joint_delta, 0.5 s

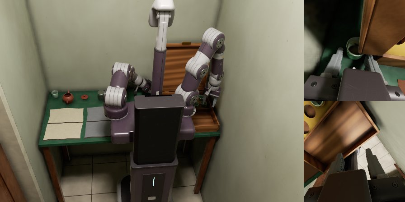R joints 58 15 3 147 1 16 -29, 181 -382 211, -1 1 -100, -50 -87 -1, 51. L joints -15 69 47 22 71 53 -127, 527 -112 28, 0 -78 -62, -100 0 0, 51. Torso joints 738. Base. Camera -1055 196 1350, 74 -13 -66, -13 -99 6

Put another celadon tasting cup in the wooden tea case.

L485517483492503493514500 B500500500
